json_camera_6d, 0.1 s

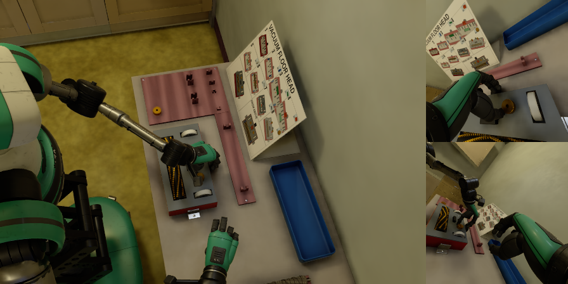R 16 244 1253, 11 -19 98, 19 -96 -21, 23, tips 15 28 125, 24 66 126, 6 66 125, -10 41 66, -21 39 60. L -26 87 1480, -5 48 88, -83 46 -30, 42, tips 10 -16 124, 24 -73 126, 6 -73 125, -10 -40 66, -21 -39 59. Base. Camera 2171, 5 -47 -88
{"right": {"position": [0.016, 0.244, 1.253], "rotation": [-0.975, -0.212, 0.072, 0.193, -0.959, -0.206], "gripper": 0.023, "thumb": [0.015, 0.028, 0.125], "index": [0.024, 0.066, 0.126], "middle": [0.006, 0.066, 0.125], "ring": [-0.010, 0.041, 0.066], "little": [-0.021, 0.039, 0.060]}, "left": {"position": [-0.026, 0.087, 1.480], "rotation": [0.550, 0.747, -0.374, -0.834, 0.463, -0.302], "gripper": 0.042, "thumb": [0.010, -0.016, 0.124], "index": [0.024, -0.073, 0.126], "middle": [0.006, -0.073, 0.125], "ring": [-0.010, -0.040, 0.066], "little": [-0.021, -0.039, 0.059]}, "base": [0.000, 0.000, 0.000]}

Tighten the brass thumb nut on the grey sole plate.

{"right": {"position": [0.017, 0.244, 1.253], "rotation": [-0.975, -0.212, 0.071, 0.194, -0.959, -0.206], "gripper": 0.023, "thumb": [0.015, 0.028, 0.124], "index": [0.024, 0.066, 0.126], "middle": [0.006, 0.066, 0.125], "ring": [-0.010, 0.041, 0.066], "little": [-0.022, 0.039, 0.060]}, "left": {"position": [-0.012, 0.089, 1.479], "rotation": [0.552, 0.745, -0.376, -0.833, 0.465, -0.300], "gripper": 0.032, "thumb": [0.016, -0.027, 0.123], "index": [0.024, -0.072, 0.125], "middle": [0.006, -0.073, 0.125], "ring": [-0.010, -0.041, 0.065], "little": [-0.021, -0.039, 0.059]}, "base": [0.000, 0.000, 0.000]}
